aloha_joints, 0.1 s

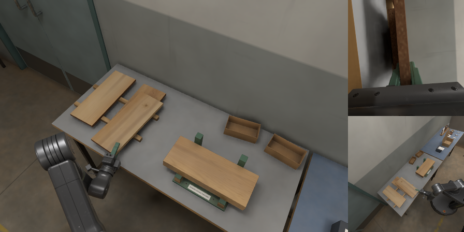R joints -58 68 98 41 -78 82, 512 362 57, 95 31 -3, 3 0 100, 16. Torso joints 471. Base. Camera 124 -196 1148, 51 31 -80, 52 -86 0
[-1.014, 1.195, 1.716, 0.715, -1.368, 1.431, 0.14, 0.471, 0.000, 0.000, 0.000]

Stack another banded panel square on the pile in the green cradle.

[-1.012, 1.157, 1.734, 0.719, -1.359, 1.419, 0.00, 0.472, 0.000, 0.000, 0.000]
